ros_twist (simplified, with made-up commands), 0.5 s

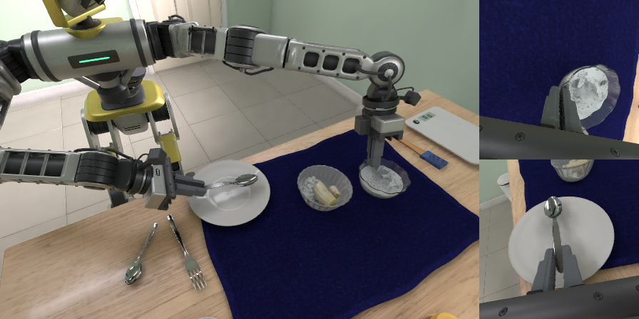R 486 171 58, 3 82 -58, 100 -5 -2, 11. L 563 577 79, 34 1 -94, 91 -26 32, 3. Camera 862 145 525, -66 22 -72, 33 94 -2

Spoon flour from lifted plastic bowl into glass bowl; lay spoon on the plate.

right_twist: {linear: {x: 0.000, y: -0.001, z: -0.049}, angular: {x: 0.00, y: 0.00, z: 0.00}}
right_gripper: {position: 0.000}
left_twist: {linear: {x: 0.000, y: -0.004, z: -0.064}, angular: {x: 0.00, y: 0.00, z: 0.02}}
left_gripper: {position: 0.005}
